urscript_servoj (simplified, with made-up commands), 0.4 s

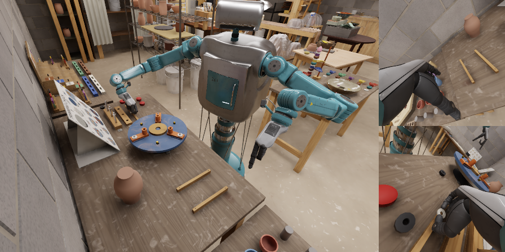R joints 46 56 -38 60 101 -86 -99, 458 -434 7, 0 -1 -100, 4 100 -1, 10, tips 18 28 107, 18 63 108, 6 44 71. L joints 36 75 -15 120 64 -77 34, 474 388 212, 0 -1 -100, -100 -1 0, 72, tips 15 12 123, 16 -106 124, 6 -44 74. Torso joints 288. Base. Camera 1003 504 706, -61 -51 -61, -66 75 3
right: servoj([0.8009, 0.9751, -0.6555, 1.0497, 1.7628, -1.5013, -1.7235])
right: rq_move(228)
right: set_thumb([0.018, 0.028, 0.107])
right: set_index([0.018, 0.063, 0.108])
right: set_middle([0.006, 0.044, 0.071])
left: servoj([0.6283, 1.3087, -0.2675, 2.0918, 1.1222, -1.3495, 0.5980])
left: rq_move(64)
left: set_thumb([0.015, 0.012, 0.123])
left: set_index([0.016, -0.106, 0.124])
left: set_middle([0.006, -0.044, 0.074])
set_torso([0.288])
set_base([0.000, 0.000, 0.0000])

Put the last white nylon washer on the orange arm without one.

right: servoj([0.8018, 0.9809, -0.6530, 1.0605, 1.7647, -1.5054, -1.7151])
right: rq_move(255)
right: set_thumb([0.018, 0.031, 0.105])
right: set_index([0.019, 0.059, 0.107])
right: set_middle([0.006, 0.044, 0.066])
left: set_thumb([0.016, 0.011, 0.124])
left: set_index([0.016, -0.105, 0.124])
left: set_middle([0.006, -0.044, 0.075])
set_base([0.000, 0.000, 0.0002])
